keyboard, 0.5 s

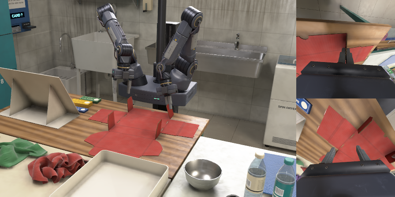R -134 604 1654, -7 99 -15, 90 13 41, 68. L 130 695 1655, 16 90 -42, 89 -31 -33, 2. Base. Camera 751, 1 36 93, 100 -2 0

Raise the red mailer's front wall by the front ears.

R> a2 r1 s14 k1 q20 j4 z21 L> a7 r11 s23 i22 q1 l3 x2
